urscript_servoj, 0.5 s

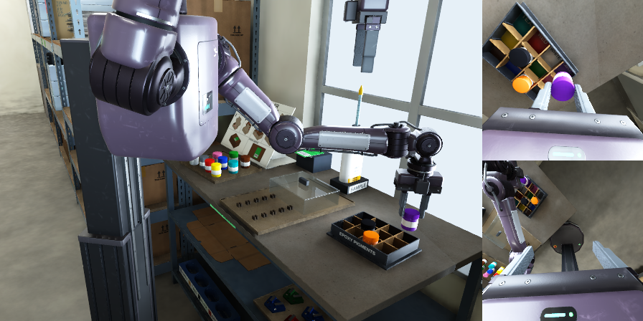R joints 164 -4 -137 89 -30 75 -166, 441 28 541, 0 0 -100, 0 -100 0, 110. L joints 43 0 0 51 -5 -94 93, 654 228 123, 0 1 -100, 100 -3 0, 41. Torso joints 814. Base. Camera 325 -746 608, -15 93 -35, 99 16 1
servoj([2.8702, -0.0781, -2.3844, 1.5544, -0.5185, 1.3005, -2.8938]) # right
rq_move(0) # right
servoj([0.7544, 0.0086, 0.0063, 0.8853, -0.0868, -1.6365, 1.6197]) # left
rq_move(161) # left
set_torso([0.814])
set_base([0.000, 0.000, 0.0000])

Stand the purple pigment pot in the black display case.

servoj([2.8694, -0.0787, -2.3851, 1.5535, -0.5183, 1.3005, -2.8941]) # right
servoj([0.7649, 0.0164, 0.0063, 0.7074, -0.0697, -1.4659, 1.5978]) # left
rq_move(184) # left
set_base([0.000, 0.000, -0.0004])
